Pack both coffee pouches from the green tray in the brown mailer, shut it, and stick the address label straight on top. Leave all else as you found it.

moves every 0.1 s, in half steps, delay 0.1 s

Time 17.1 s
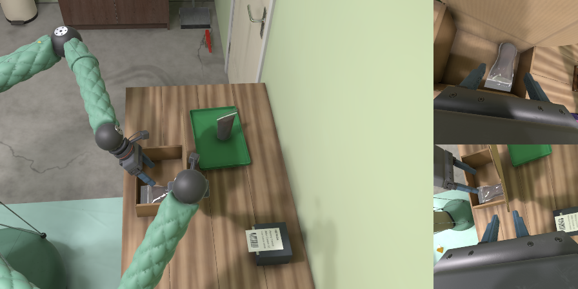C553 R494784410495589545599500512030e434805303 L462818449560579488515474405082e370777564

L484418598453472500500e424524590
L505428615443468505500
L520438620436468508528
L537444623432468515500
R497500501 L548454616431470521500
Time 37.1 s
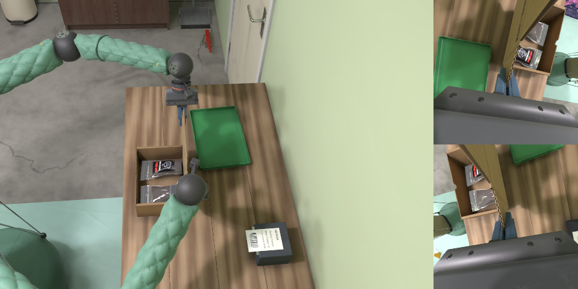C553 R494806422494589545599501511002e433813303 L485806494505589455401499487002e369785567

R493498500501510498500 L493500500501490498500
R490498501501524498500 L489500498501478498504
R485498502500540500500 L483500497500462500500
R482498503500550500500 L482500496500450500500
R479500504500556500500 L483500494500444500500e473476525
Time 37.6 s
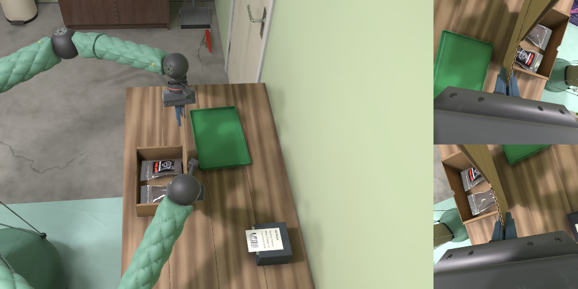C553 R492806422502589546600501496002e431812300 L484806493512589456404500472002e365784571

R480500506501558498500 L482500491501442498500
R480500506501558498500 L483500490501442498500
R480500509499558497500 L481502489499440497500
R481500512499558497500 L484500488500442496500
R481502512500558496500 L484502488500442496500
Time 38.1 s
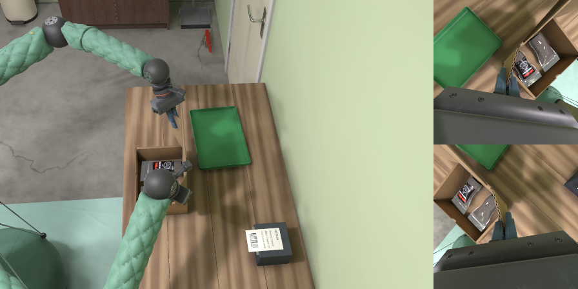C553 R488806423525588539585500447002e429810296 L480806491534589468430501428002e357776578

R480502514503558495500 L483502485500442493500
R478504513502556492500e517498522 L483504485501444491500
R479504515505556489500 L484504483498444487500
R477504514506556487500 L483506482498446485500
R474510515509552482500 L480510483496450479500
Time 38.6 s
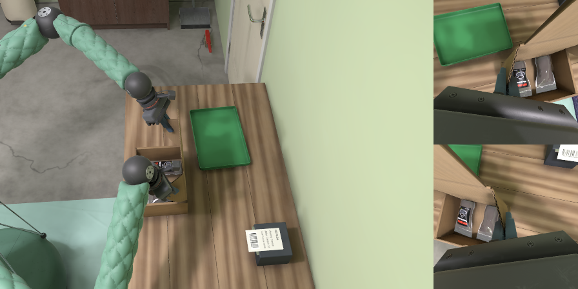C553 R483806425547585523548497412003e432809300 L476806487551585489475503403002e354766578

R471514513511548474500 L474514484496452472500
R467522508511530462500 L470522488499468460500
R464528501509514451500 L465528493502486450500e483522525
R466528498505500454500 L467530496505500454500
R472524497501494463500 L472526499507506465500
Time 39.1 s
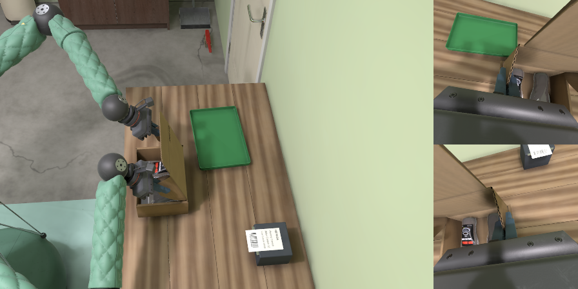C553 R477811427575566511515499401003e433813302 L470810484575566508509501400002e352764579

R485516498499494478500 L484518500506506478500
R493506500 L493508500
hold
R497500501500500500500
hold
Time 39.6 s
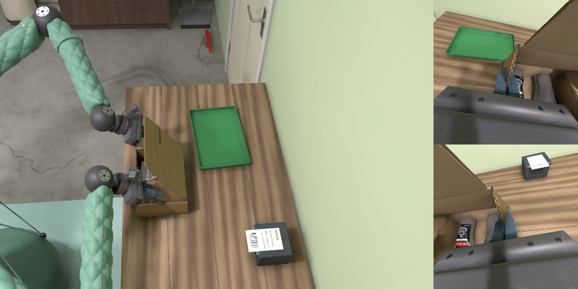C553 R473814427585552514518497402002e429816298 L466813483585552508507504400002e350770583

hold
R497500501500500500514 L499502502500500500490
hold
hold
hold
R496500502
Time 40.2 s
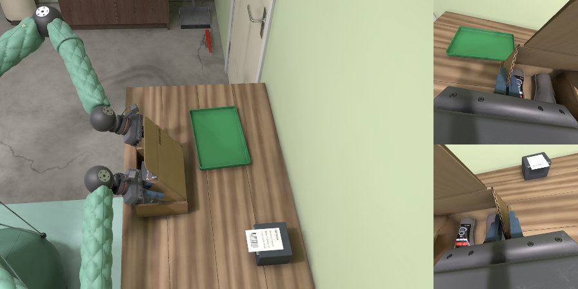C553 R473814427585551514518497402016e429816297 L466814483585551508507504400002e350770583

R486492501
R470482496
R449470492e503484502
R434462490e505482503
R431454491500498500500e505478503
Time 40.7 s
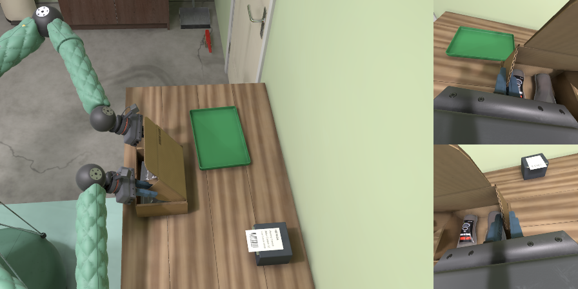C553 R466809426585551514518497402016e429814297 L466814483585551508507504400002e350770583

R434450490499494502500
R446436493496484502500
R461424495492472505500
R491404499489452507500
R518388502485434509500
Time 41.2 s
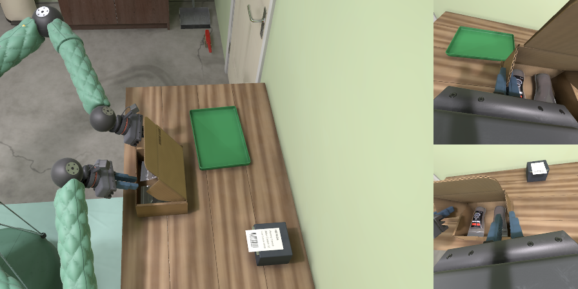C553 R453793424580554525533494406016e428807295 L466814483585551508507504400002e350770583

R541390509485422509500
R557404518488416509496
R572446539493418507500e510504511
R583496560498420511500e533522541
R584544573500424512500e547542561
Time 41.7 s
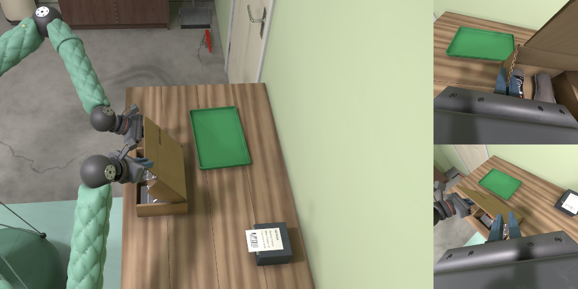C553 R467772429544564563586490450012e423801288 L466814483585551508507504400002e350770583

R578570576500428512500e555556578
R569586575496428510500e561558596
R559594571494426506500e563556611
R544592562493430503500 L497502501
R525582548495444501500
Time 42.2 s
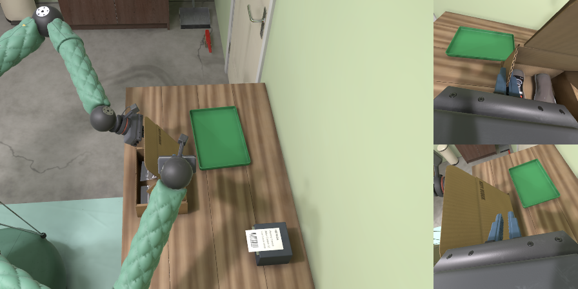C553 R486791448490568572599499514012e436813308 L466814483585551507506504400002e350770583

R498562527496462500500
R475550510497478498500
R463540503
R462528498 L498502499500502500514
R472516497
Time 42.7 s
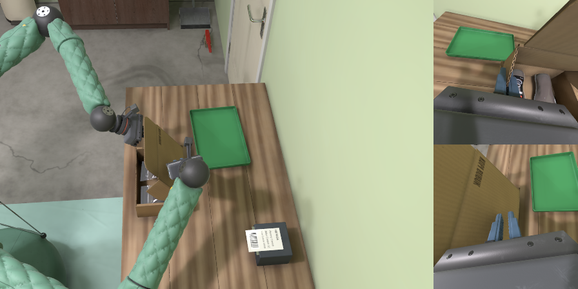C553 R483806453473570566593500538012e441821319 L466814483586551507506504400002e350770583

L497502501
hold
hold
L487494499
L471484498
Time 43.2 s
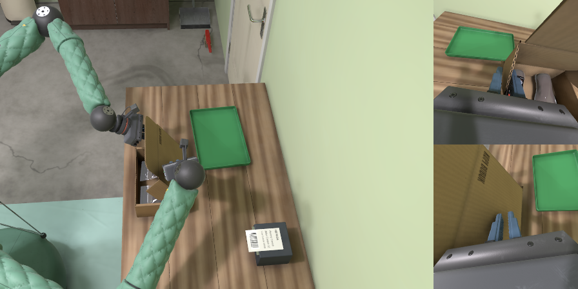C553 R481807452473570566593500538012e439821316 L466814484585551507506504400016e350770584

L450470498e481480507
L437462496e472468511
R496500502 L428458496499502502500
L425456496499506502500
L430460499495524501500
